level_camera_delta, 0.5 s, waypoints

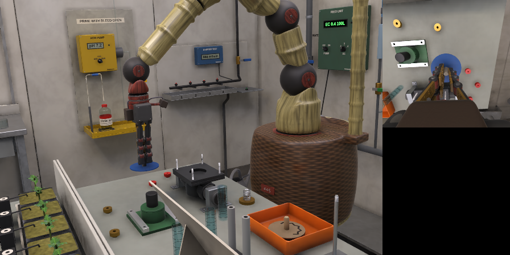R -173 366 1192, 0 100 0, -44 0 90, 11. Camera 513, -1 23 97, 100 5 0

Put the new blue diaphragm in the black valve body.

R603460506500500499496
